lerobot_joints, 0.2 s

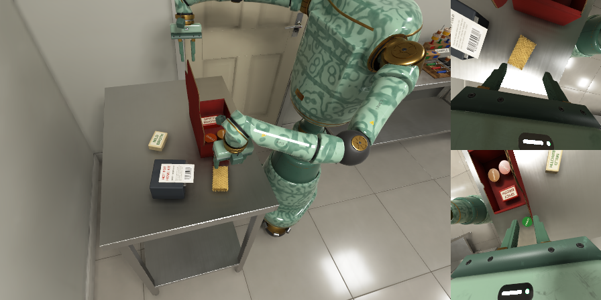R joints 89 36 -79 71 130 -104 -13, 567 -199 266, 4 30 -95, 99 -15 -1, 30. L joints 66 37 -60 75 112 -110 -24, 538 240 144, -1 -21 -98, -100 3 1, 75. Torso joints 456. Base. Camera 750 699 809, -25 -59 -77, -95 32 7
{"right_j1.pos": 89.3, "right_j2.pos": 35.7, "right_j3.pos": -78.5, "right_j4.pos": 71.2, "right_j5.pos": 129.8, "right_j6.pos": -104.2, "right_j7.pos": -13.3, "right_grip.pos": 27, "left_j1.pos": 65.7, "left_j2.pos": 36.8, "left_j3.pos": -60.1, "left_j4.pos": 74.6, "left_j5.pos": 112.2, "left_j6.pos": -109.9, "left_j7.pos": -24.5, "left_grip.pos": 68, "t1.pos": 456.1, "forward.pos": 0.0, "left.pos": 0.0, "turn_left.pos": 0.0}

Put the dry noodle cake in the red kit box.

{"right_j1.pos": 87.8, "right_j2.pos": 34.3, "right_j3.pos": -77.0, "right_j4.pos": 66.6, "right_j5.pos": 130.1, "right_j6.pos": -105.6, "right_j7.pos": -21.7, "right_grip.pos": 27, "left_j1.pos": 64.4, "left_j2.pos": 30.0, "left_j3.pos": -59.2, "left_j4.pos": 64.7, "left_j5.pos": 108.0, "left_j6.pos": -108.7, "left_j7.pos": -40.8, "left_grip.pos": 68, "t1.pos": 456.1, "forward.pos": 0.1, "left.pos": 0.1, "turn_left.pos": 0.0}
